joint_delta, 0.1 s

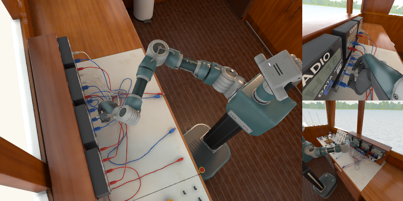R joints 108 58 -113 93 -126 97 -27, 600 -431 994, 48 -18 -86, -33 -94 1, 3, tips 18 34 106, 18 57 108, 7 45 62, -10 43 56, -22 42 51. Torso joints 647. Base. Camera 740 -7 1985, -35 -30 -89, -77 64 8

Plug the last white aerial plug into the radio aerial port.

R490482503477501508529497t501504498i501494497m500500500r500500500l500500500 B500500500
